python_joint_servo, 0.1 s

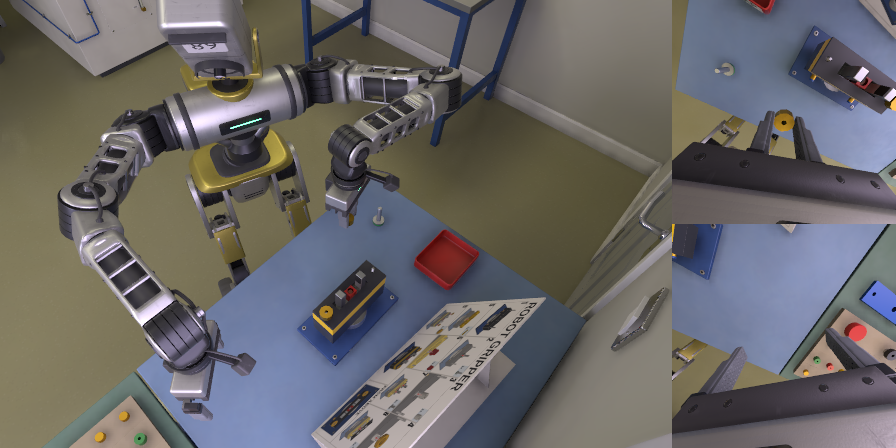R joints 112 23 -116 47 -64 92 -44, 590 -244 193, 0 0 -100, 90 -44 0, 110. L joints 108 38 -89 110 -73 97 110, 385 121 193, 1 0 -100, 59 -81 0, 27. Torso joints 372. Base. Camera 887 -154 965, -52 26 -81, 44 90 0
right.servo_j([1.953, 0.409, -2.017, 0.820, -1.120, 1.608, -0.771])
right.gripper.move(0.110)
left.servo_j([1.890, 0.661, -1.550, 1.926, -1.268, 1.685, 1.917])
left.gripper.move(0.027)
torso.move(0.372)
base.move(0.000, 0.000, 0.000)

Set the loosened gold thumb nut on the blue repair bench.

right.servo_j([1.953, 0.409, -2.017, 0.820, -1.121, 1.607, -0.770])
left.servo_j([1.858, 0.691, -1.487, 2.097, -1.244, 1.688, 1.582])
left.gripper.move(0.014)
